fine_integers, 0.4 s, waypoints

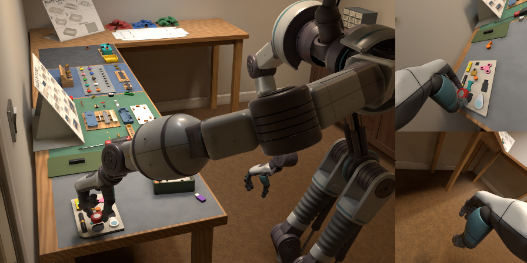R 74 -415 515, 0 -1 -100, 50 -86 1, 60, tips 21 18 153, 30 98 155, 6 98 154. L 810 113 909, 0 2 -100, -78 63 1, 15, tips 22 -34 153, 23 -83 155, 9 -56 80. Base. Camera 806 1131 1676, -24 -86 -45, -97 26 2
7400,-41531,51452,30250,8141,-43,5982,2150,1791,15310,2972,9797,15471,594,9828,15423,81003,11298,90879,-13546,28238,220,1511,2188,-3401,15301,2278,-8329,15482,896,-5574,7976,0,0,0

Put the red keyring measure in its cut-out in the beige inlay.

7451,-41462,51509,30245,8139,-27,6005,2207,1755,15310,2969,9813,15472,593,9844,15428,81114,11403,90767,-13520,28181,194,33,2187,-3842,15201,2286,-7877,15382,896,-5495,8178,2,32,0
